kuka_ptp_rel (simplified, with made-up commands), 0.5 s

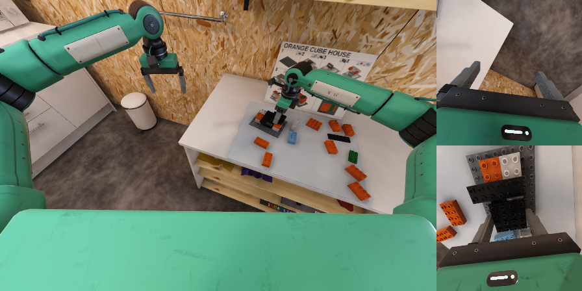R joints 81 46 -87 90 -96 87 -12, 642 -282 77, 0 0 -100, 83 -56 0, 63. L joints 96 39 -86 94 95 -98 55, 620 199 235, 0 0 -100, 0 100 0, 110. Torso joints 555. Base. Camera 128 1 574, 57 1 -82, 1 -100 0

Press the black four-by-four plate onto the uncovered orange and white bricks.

R: PTP_REL {A1 -0.50, A2 -0.07, A3 -0.15, A4 -0.32, A5 -0.33, A6 -0.53, A7 -0.21}
R: GRIP(52.8)
